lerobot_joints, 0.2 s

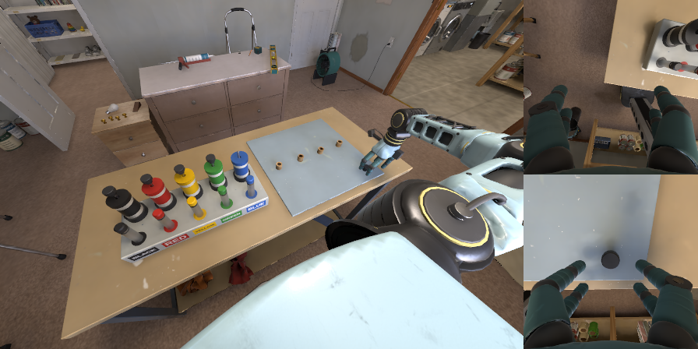R joints 96 111 -114 78 91 -71 67, 229 -684 52, 0 -1 -100, -17 -99 1, 66, tips 18 -41 131, 19 41 131, -19 42 131, -19 -42 131. L joints -16 130 20 98 -52 84 -71, 442 360 324, 0 0 -100, 0 -100 0, 112, tips 19 66 131, 19 -66 131, -19 -66 131, -19 66 131. Torso joints 720. Base. Head -35 52. Camera 113 -45 593, 50 -36 -79, -58 -81 0
{"right_j1.pos": 96.2, "right_j2.pos": 110.5, "right_j3.pos": -114.1, "right_j4.pos": 77.7, "right_j5.pos": 91.3, "right_j6.pos": -71.4, "right_j7.pos": 67.4, "right_grip.pos": 59, "right_thumb_x.pos": 18.2, "right_thumb_y.pos": -41.3, "right_thumb_z.pos": 131.4, "right_index_x.pos": 18.6, "right_index_y.pos": 41.0, "right_index_z.pos": 131.3, "right_middle_x.pos": -18.6, "right_middle_y.pos": 41.7, "right_middle_z.pos": 131.1, "right_ring_x.pos": -18.6, "right_ring_y.pos": -41.5, "right_ring_z.pos": 131.0, "left_j1.pos": -15.9, "left_j2.pos": 130.0, "left_j3.pos": 19.8, "left_j4.pos": 98.3, "left_j5.pos": -52.1, "left_j6.pos": 84.4, "left_j7.pos": -70.9, "left_grip.pos": 100, "left_thumb_x.pos": 18.6, "left_thumb_y.pos": 66.1, "left_thumb_z.pos": 131.0, "left_index_x.pos": 18.6, "left_index_y.pos": -66.1, "left_index_z.pos": 131.0, "left_middle_x.pos": -18.6, "left_middle_y.pos": -66.1, "left_middle_z.pos": 131.0, "left_ring_x.pos": -18.6, "left_ring_y.pos": 66.1, "left_ring_z.pos": 131.0, "t1.pos": 719.5, "forward.pos": 0.0, "left.pos": 0.0, "turn_left.pos": 0.0, "pan.pos": -35.5, "tilt.pos": 51.9}

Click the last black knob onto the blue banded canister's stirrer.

{"right_j1.pos": 96.2, "right_j2.pos": 109.4, "right_j3.pos": -116.8, "right_j4.pos": 76.6, "right_j5.pos": 92.5, "right_j6.pos": -68.8, "right_j7.pos": 67.3, "right_grip.pos": 42, "right_thumb_x.pos": 18.2, "right_thumb_y.pos": -30.3, "right_thumb_z.pos": 131.4, "right_index_x.pos": 18.6, "right_index_y.pos": 29.0, "right_index_z.pos": 131.2, "right_middle_x.pos": -18.6, "right_middle_y.pos": 29.7, "right_middle_z.pos": 131.1, "right_ring_x.pos": -18.6, "right_ring_y.pos": -29.5, "right_ring_z.pos": 131.0, "left_j1.pos": -16.0, "left_j2.pos": 130.1, "left_j3.pos": 19.8, "left_j4.pos": 98.3, "left_j5.pos": -52.1, "left_j6.pos": 84.3, "left_j7.pos": -70.9, "left_grip.pos": 100, "left_thumb_x.pos": 18.6, "left_thumb_y.pos": 66.1, "left_thumb_z.pos": 131.0, "left_index_x.pos": 18.6, "left_index_y.pos": -66.1, "left_index_z.pos": 131.0, "left_middle_x.pos": -18.6, "left_middle_y.pos": -66.1, "left_middle_z.pos": 131.0, "left_ring_x.pos": -18.6, "left_ring_y.pos": 66.1, "left_ring_z.pos": 131.0, "t1.pos": 719.5, "forward.pos": 0.1, "left.pos": 0.0, "turn_left.pos": 0.0, "pan.pos": -35.5, "tilt.pos": 51.9}
